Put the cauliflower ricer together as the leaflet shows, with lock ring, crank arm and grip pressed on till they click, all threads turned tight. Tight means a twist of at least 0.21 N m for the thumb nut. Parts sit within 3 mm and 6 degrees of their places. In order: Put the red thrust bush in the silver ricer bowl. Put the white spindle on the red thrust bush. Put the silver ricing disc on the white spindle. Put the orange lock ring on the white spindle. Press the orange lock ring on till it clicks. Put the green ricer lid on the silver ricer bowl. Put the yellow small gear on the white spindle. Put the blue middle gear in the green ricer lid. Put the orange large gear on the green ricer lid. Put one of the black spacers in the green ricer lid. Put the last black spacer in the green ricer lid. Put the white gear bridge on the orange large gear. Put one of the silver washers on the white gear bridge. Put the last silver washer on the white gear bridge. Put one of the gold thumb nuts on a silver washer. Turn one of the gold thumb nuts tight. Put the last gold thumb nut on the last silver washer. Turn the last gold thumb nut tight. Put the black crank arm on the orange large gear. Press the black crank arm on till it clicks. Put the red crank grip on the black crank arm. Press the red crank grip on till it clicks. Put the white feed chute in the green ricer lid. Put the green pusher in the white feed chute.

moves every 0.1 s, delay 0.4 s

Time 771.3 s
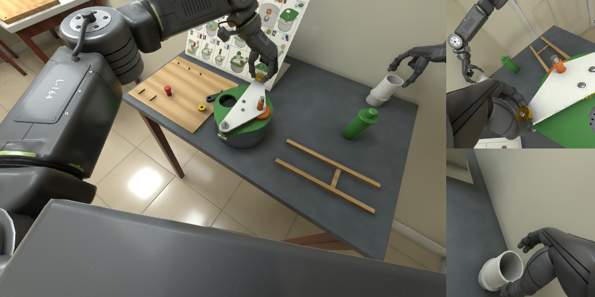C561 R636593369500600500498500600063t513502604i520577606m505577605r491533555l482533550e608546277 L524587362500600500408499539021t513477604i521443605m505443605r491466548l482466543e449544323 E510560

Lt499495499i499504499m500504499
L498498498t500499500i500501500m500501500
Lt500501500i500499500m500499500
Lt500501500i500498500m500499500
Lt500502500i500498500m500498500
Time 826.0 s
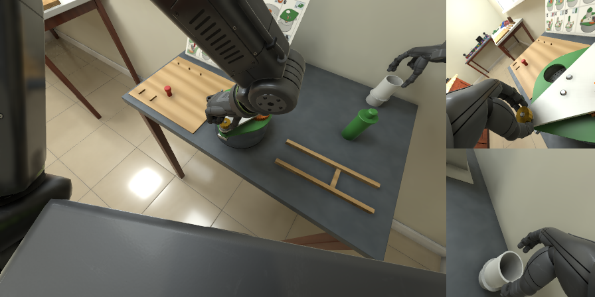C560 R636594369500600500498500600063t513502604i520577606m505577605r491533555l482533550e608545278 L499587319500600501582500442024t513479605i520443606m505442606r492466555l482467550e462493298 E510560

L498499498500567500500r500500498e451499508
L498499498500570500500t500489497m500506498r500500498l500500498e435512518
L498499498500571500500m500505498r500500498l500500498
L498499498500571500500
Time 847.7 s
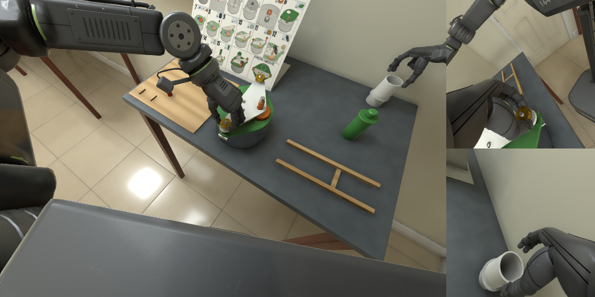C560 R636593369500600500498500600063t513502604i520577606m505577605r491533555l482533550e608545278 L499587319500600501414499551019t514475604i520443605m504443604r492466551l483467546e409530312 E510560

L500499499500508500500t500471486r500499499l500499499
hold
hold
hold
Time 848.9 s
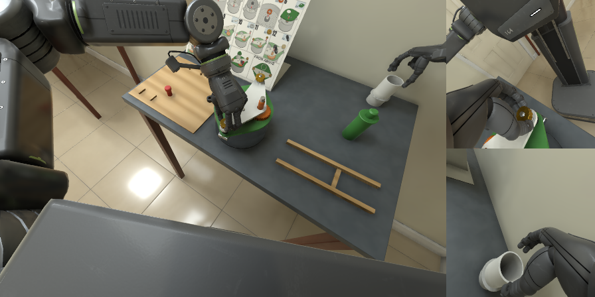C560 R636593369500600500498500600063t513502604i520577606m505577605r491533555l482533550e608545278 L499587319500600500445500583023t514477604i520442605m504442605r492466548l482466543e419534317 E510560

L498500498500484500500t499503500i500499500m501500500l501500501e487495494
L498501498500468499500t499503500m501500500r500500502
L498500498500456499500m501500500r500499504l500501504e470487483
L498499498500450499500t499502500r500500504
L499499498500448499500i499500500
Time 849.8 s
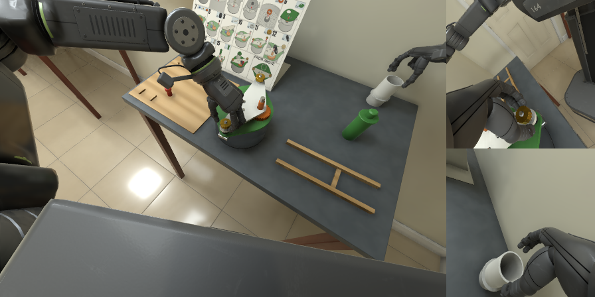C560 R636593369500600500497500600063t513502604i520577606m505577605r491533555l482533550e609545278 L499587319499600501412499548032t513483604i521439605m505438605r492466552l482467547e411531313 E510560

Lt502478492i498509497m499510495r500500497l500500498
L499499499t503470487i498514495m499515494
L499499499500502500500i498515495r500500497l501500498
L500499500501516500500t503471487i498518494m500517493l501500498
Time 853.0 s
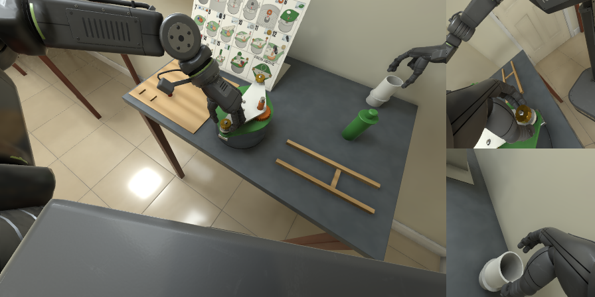C560 R636593369500600500497500600063t513502604i520577606m505577605r491533555l482533550e609545278 L499588319499600501407498537030t513482604i520439605m505439605r492466554l482467549e409529312 E510560

L499499499500502500500t502481494i498508498m499509497r500500498l501500498
L500499500501514500500t502479492i498510497m499511496r500500498l501499498
L500499500501528500500t502476490i498512496m500513495r500500498e514514512
L500499501500539500500t502473488i499514496m500514495r500500498l500500498
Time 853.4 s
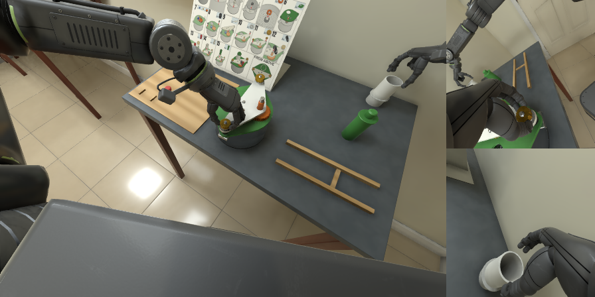C560 R636594369500600500497500600063t513502604i520577606m505577605r491533555l482533550e608545278 L499588319500600500402500521021t513476603i520443604m506442604r492466554l482467549e406527309 E510560

L500499500500545500500r500500498l500500498
L500499500500547500500t500471487i498518495m500517494r500500498e531515519
L500499499500545500500t499471487r500500498l500500498
L500499499499533500500
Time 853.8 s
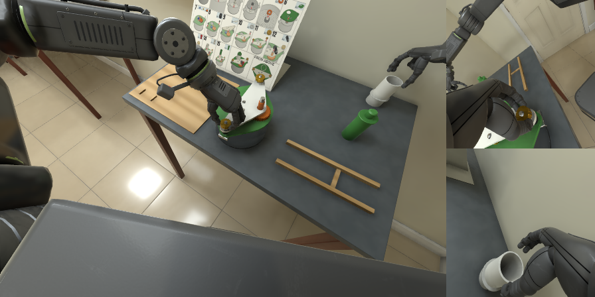C560 R636593369500600500498500600063t513502604i520577606m505577605r491533555l482533550e608545278 L499588319500600501407500537020t515475603i519442605m504442604r492466552l483466547e407529310 E510560

L500499499499520500500r500499498l500499498
hold
Lt497470486m500515493
hold
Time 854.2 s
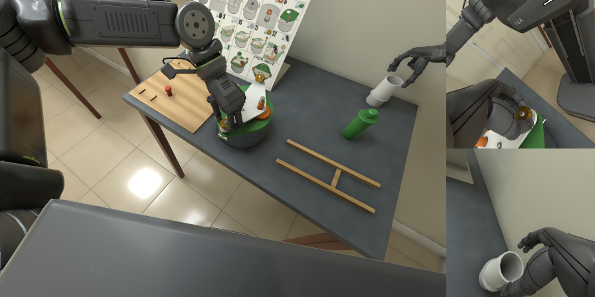C560 R636593369500600500498500600063t513502604i520577606m505577605r491533555l482533550e608545278 L499587319500600501435499576019t516475603i519443605m504443605r492466549l482466544e415533316 E510560

Lt496470486r499499499l500499500
Lt497477491i499513496m501511496
Lt498492498i500505499m501504499r500499500l500501500
L500498499t500501500i500499500m500499500r501501501l500501500
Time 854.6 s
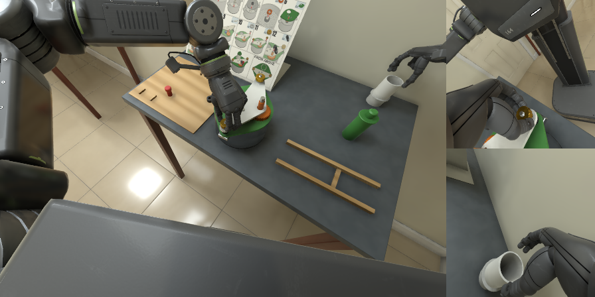C560 R636593369500600500498500600063t513502604i520577606m505577605r491533555l482533550e608545278 L499587319500600500444500583019t517475604i519443605m504444605r492465548l482465543e419534317 E510560

Lt500501500i500499500
Lt500501500i500498500m500498500
Lt500501500i500498500m500498500
L499499499501496500500t499505500i500496500m500496500r500500501l501500501
L498500498501478500500t497506500m501497500r499500503l500500501e484494492
L497501498500458500500t497504500i501499500l500501504
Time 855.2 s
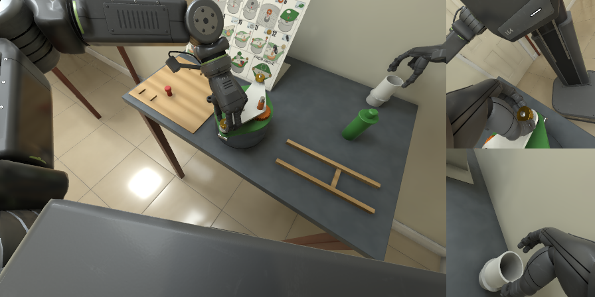C560 R636593369500600500497500600063t513502604i520577606m505577605r491533555l482533550e608545278 L499587319500600500445500583024t517478604i519441605m504442605r492466548l482466543e419534317 E510560

L497501498500442499500e464482478
L497500498500434499500t498500500r500499503
L499499498500435498500
L500498498500439498500r500500503l501500501e491454476
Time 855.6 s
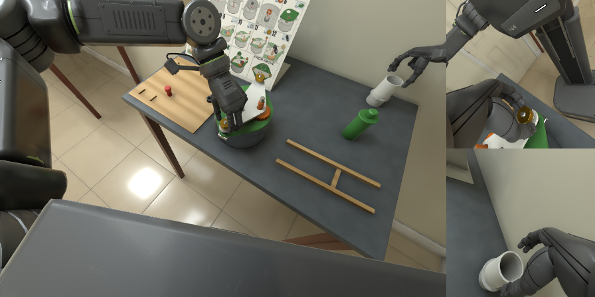C561 R636593369500600500498500600063t513502604i520577606m505577605r491533555l482533550e608545278 L499587319499600501435499576032t515483604i519437605m504438605r492466550l482466544e417534317 E510560

L501497497499451497500t500495500i500506500m501506500r500501503l501500503
L501497497499469497500t500489500i500511500m501511500
Lt500496499i500503499m500502499r500501501
Lt501488497i499506498m499505497r500500498l500500499
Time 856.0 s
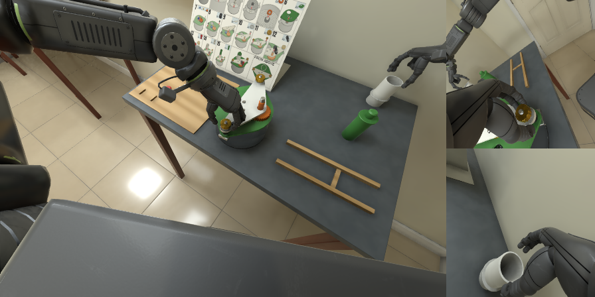C560 R637593369500600500497500600063t513502604i520577606m505577605r491533555l482533550e609545278 L499588319498600501402498517033t513484604i520438606m505438605r492465553l482467547e408526310 E510560

Lt503476491i498511496m499510494l500500498
Lt504470487i498515495m499514494r500500497
L499499499500509500500t503475490i498513496m500512495l501500498
L499499499500524501500t502480493m500512496r500500498
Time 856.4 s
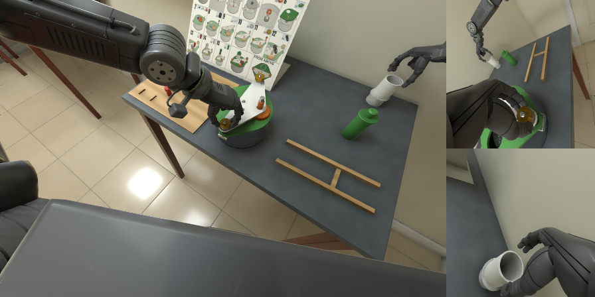C560 R636593369500600500497500600063t513502604i520577606m505577605r491533555l482533550e608545278 L499587319500600500401500483024t512479604i520443606m505442606r492466556l482467550e407515305 E510560

L499499499500538501500r500500498l501500498
L499499499500547500500r500500498l500500498
L499499499500552499500t500477491i498514496r500500498
L498499499500554499500t498479492m501510496r500500498l500500498e519531521
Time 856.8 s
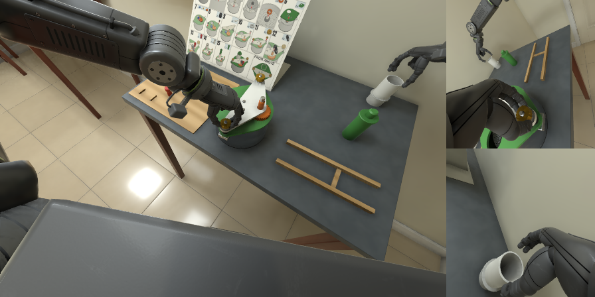C560 R636593369500600500498500600063t513502604i520577606m505577605r491533555l482533550e608545278 L499587319500600500401500487020t513476603i520443605m505443604r492466552l483467547e407515305 E510560

L499499499500554499500t497479492r500500498
L499499498499554499500t497476491i498516495m501511496r500499498
L499499498499545499500t497473488i498518494m500513495l500499499e531512517
L498499498499530499500t496470486i498519493m500514494
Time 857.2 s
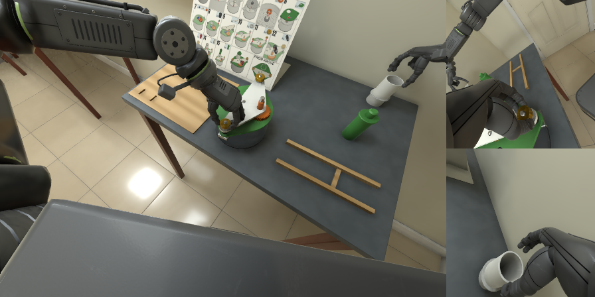C561 R636593369500600500498500600063t513502604i520577606m505577605r491533555l482533550e608545278 L499587319499600501406499535020t517476604i520442605m504444604r492466550l482467545e407527310 E510560

Li498518494r500499499
Lt495470486l500499499
hold
hold
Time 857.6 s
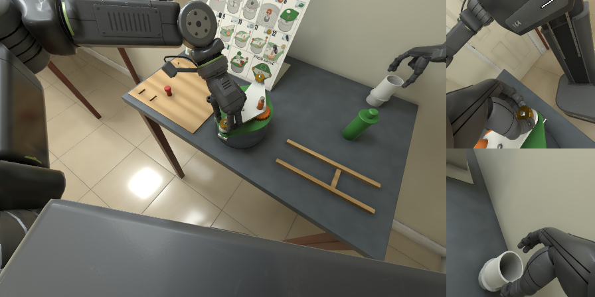C561 R636593369500600500498500600063t513502604i520577606m505577605r491533555l482533550e608545277 L499587319500600500438500578019t518476604i519443605m504445605r492466548l482466544e416534316 E510560

Lt493470486r499499499
Lt495484495i500510498m501507498r500499500
L498498498t501500500i500501500m500501500r500501500
Lt500501500i500499500m500499500r500501500
Lt500501500i499498500m500499500
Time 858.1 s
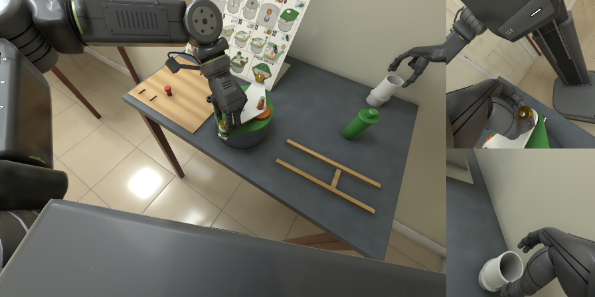C561 R636593369500600500498500600063t513502604i520577606m505577605r491533555l482533550e608545277 L499587319500600500444501583019t518476604i519443605m504445604r492465547l482465543e418534317 E510560

Lt499501500i500498500m500498500
Lt499502500i500497500m500498500
L499500499501490500500t497505500i500497500m501495500r500500503l500502502
L498500498501473500500t496505500i501498500m501495500r500501503l500502505
L497500498501456500500m501497500r500501506l500501503e470491484
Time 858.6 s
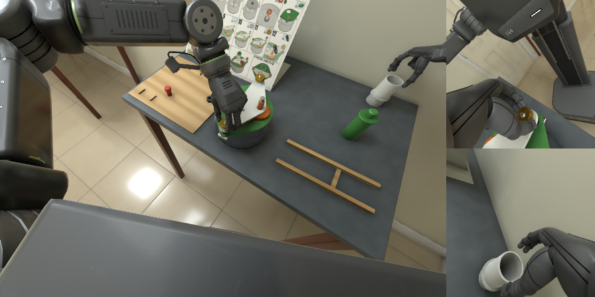C560 R636593369500600500497500600063t513502604i520577606m505577605r491533555l482533550e608545278 L499587319500600500445500583023t518478604i519441606m504443605r492465547l482465542e419534317 E510560

L497500498500446500500t497501500l500500502e466483479
L498500498500442499500r500500502l500500501
L500499498500441498500r500500502e480466477
L501498498500441498500l500500501e489462479
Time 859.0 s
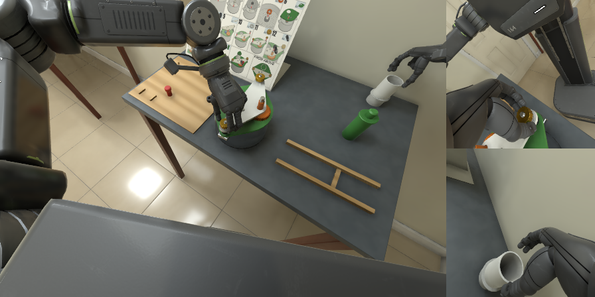C561 R636593369500600500497500600063t513502604i520577606m505577605r491533555l482533550e608545278 L499587319500600500437500578031t516482604i519438606m504438605r492466549l482467545e416534316 E510560

L501498497500442498500r500500502l501500501e497466484
L501498497499451498500t500495500i500506500m501505500l501500503e500480491
L501498497499468497500t500490500m501511500
L501498499500483498500t500490500i500506500
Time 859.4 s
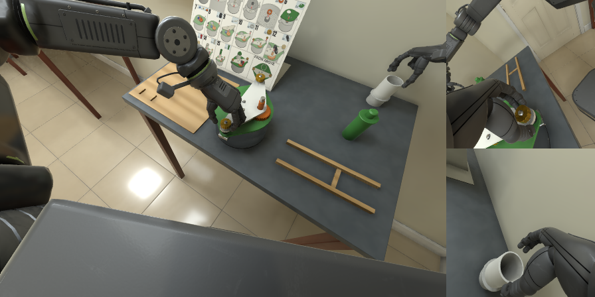C560 R636593369500600500497500600063t513502604i520577606m505577605r491533555l482533550e609545278 L498588319498600501404498527033t513483604i520438606m505437605r492466553l482467547e407527310 E510560

Lt500496499i499504499m500502498
Lt502485494i499509497m499507495r500500498l500500498
Lt503472488i498514495m499513493
L498499499500508500500t503477491i498512496m499511496r500500497
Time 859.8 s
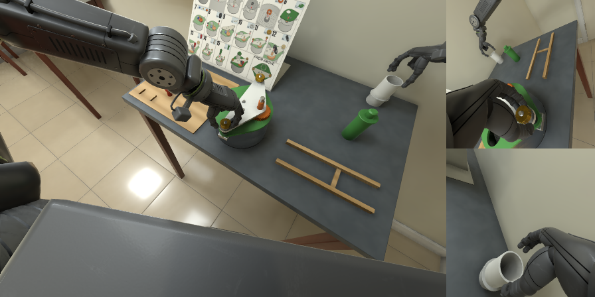C560 R636593369500600500497500600063t513502604i520577606m505577605r491533555l482533550e608545278 L499587319499600500404499473026t513479604i520441606m506440606r492466555l482467550e406518306 E510560

L498499499500525500500t502478492i498513496m499512496l501500498
L498499500500542500500r500500498
L498499500500553500500t502476490i498516495m500514495r500500498l501500498
L498499500499558499500t500473488i498517494m501514494r500500498l500500498
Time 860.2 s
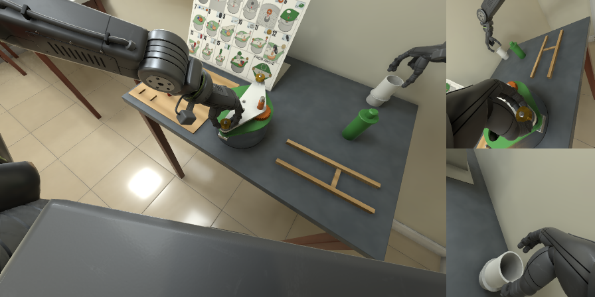C560 R636593369500600500498500600063t513502604i520577606m505577605r491533555l482533550e608545278 L499587319500600500406500467021t513476604i520444605m505442605r492466554l482467549e406518306 E510560

L498499499499561499500t497471486i498519493m501515494r500500498e518535522
L498498498499562498500t494472487i498520493r500500498l500500498
L498498498499562498500t491473487r500499498
L498498498499554499500l500499499e535515520
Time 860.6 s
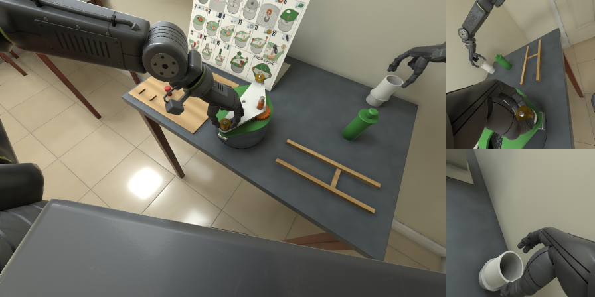C560 R636593369500600500498500600063t513502604i520577606m505577605r491533555l482533550e608545278 L499587319498600501400498502019t518475604i520443605m504443605r492466551l483467546e405524307 E510560

L499498500499536499500
Lt489475487i497513495m500516493r499499499l500499499
L502498502499508500500
Lt496476488m499515493l500499499
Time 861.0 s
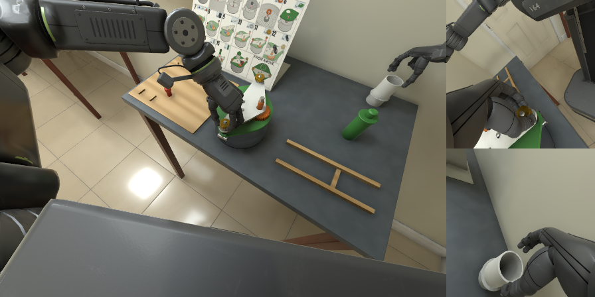C560 R636593369500600500498500600063t513502604i520577606m505577605r491533555l482533550e608545278 L498588319499600501421498562015t522472603i521445605m505444605r492466549l482467544e411534314 E510560

hold
L502499502t496474488i498514495m498518493r500499499
L501499502t495480491i498512496m500516494r500499500
L500499502t492500501i499501500m500505498r500500503l500500502
